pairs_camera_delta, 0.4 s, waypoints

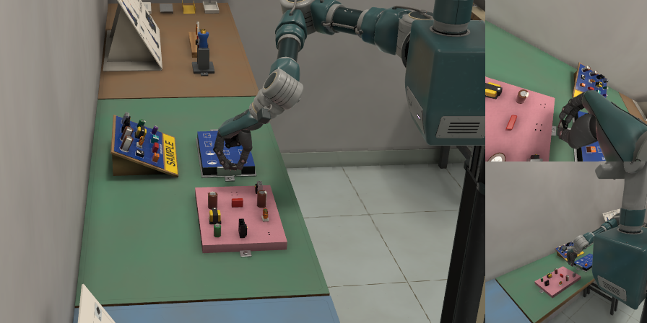R -22 4 1899, -3 89 45, -97 -14 21, 14, tips 15 32 125, 24 61 125, 6 61 125, -10 41 58, -21 40 53. Base. Camera 954, 3 -89 -46

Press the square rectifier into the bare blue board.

position x=-8 y=-30 z=+49 rotation rx=-0.5 ry=+29.2 rz=+15.0 grip=-14 thumb thumb_x=+1 thumb_y=+14 thumb_z=-4 index index_x=-2 index_y=-6 index_z=-2 middle middle_x=+0 middle_y=-6 middle_z=-2 ring ring_x=-1 ring_y=+1 ring_z=-1 little little_x=+0 little_y=+1 little_z=-1 | base forward=+0 left=+0 turn_left=+0.0
